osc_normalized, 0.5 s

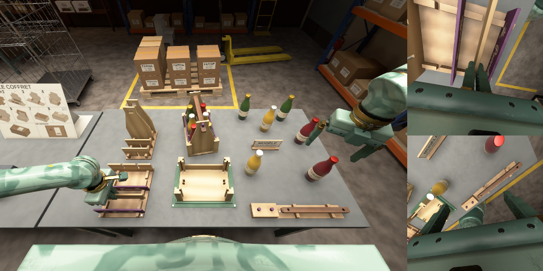R 360 -377 309, -1 0 -100, -48 -88 0, 110. L 296 344 81, 0 0 -100, -100 0 0, 5. Base. Head 0 52. Camera 106 0 693, 62 0 -78, 0 -100 0

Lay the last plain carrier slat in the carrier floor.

[0.000, 0.000, 0.000, 0.000, 0.000, 0.000, -1.00, -0.070, -0.496, 0.316, 0.000, 0.000, 0.000, 1.00, 0.000, 0.000, 0.000, 0.000, 0.000]
